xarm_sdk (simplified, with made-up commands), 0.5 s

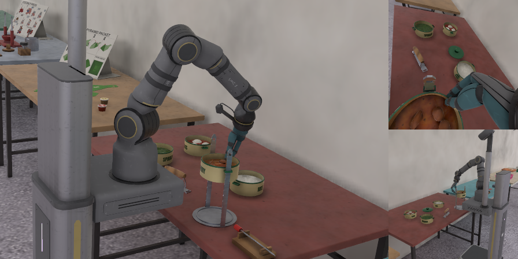R 388 -11 953, -44 -3 -90, 74 55 -39, 0, tips 13 34 105, 17 43 105, 4 45 105. Base. Camera -666 -1357 1589, 54 79 -31, 84 -54 8
arm.set_servo_cartesian([388.2, -10.9, 953.1, -156.5, -12.6, 120.9])
arm.set_gripper_position(0)
arm.move_thumb(12.7, 34.4, 104.6)
arm.move_index(16.6, 43.0, 105.2)
arm.move_middle(4.3, 44.6, 105.0)
base.move(0.0, 0.0, 0.0)

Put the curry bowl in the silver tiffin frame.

arm.set_servo_cartesian([388.2, -10.7, 846.3, -156.5, -12.5, 121.3])
arm.move_thumb(18.1, 62.2, 90.5)
arm.move_index(16.3, 27.7, 96.8)
arm.move_middle(4.2, 34.7, 100.2)
base.move(0.1, 0.0, 0.0)
